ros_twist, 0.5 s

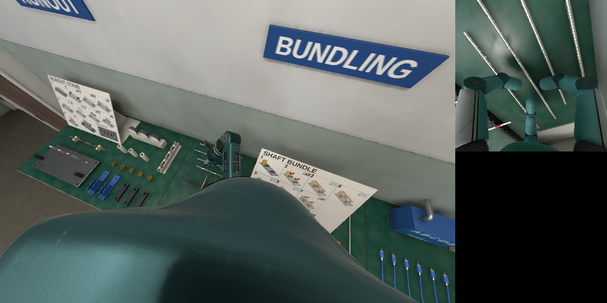R 399 152 803, 1 -2 -100, 46 -89 2, 34, tips 0 -26 136, 22 12 137, -22 12 136. Base. Camera 92 16 1574, 46 13 -88, 27 -96 0

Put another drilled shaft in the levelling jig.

twist: {linear: {x: -0.005, y: -0.002, z: -0.013}, angular: {x: 0.03, y: 0.02, z: -0.03}}
gripper: {position: 0.034}
thumb: {thumb_x: 0.000, thumb_y: 0.000, thumb_z: 0.000}
index: {index_x: 0.000, index_y: 0.000, index_z: 0.000}
middle: {middle_x: 0.000, middle_y: 0.000, middle_z: 0.000}
cmd_vel: {linear: {x: 0.000, y: 0.000}, angular: {z: 0.000}}
